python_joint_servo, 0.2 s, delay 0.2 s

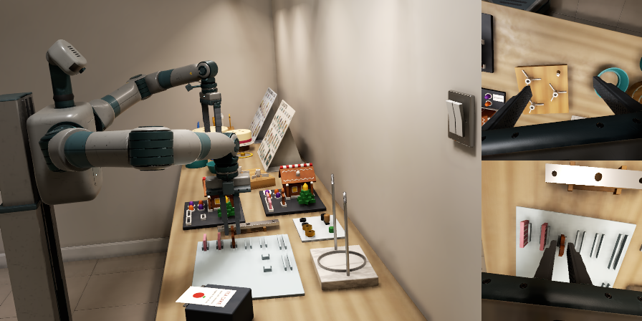R joints 101 55 -109 116 -89 79 -24, 536 -303 60, 0 -1 -100, 99 -10 0, 22. L joints 115 65 -101 101 -78 99 -129, 553 450 226, 0 0 -100, -28 96 0, 128. Torso joints 608. Base. Camera 411 -1873 643, 10 97 -23, 99 -13 -8
right.servo_j([1.771, 0.954, -1.903, 2.026, -1.546, 1.375, -0.417])
right.gripper.move(0.022)
left.servo_j([2.005, 1.142, -1.764, 1.759, -1.356, 1.734, -2.243])
left.gripper.move(0.128)
torso.move(0.608)
base.move(0.000, 0.000, 0.000)

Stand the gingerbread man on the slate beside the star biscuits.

right.servo_j([1.771, 0.957, -1.901, 2.027, -1.546, 1.372, -0.419])
right.gripper.move(0.020)
base.move(0.000, 0.000, 0.001)
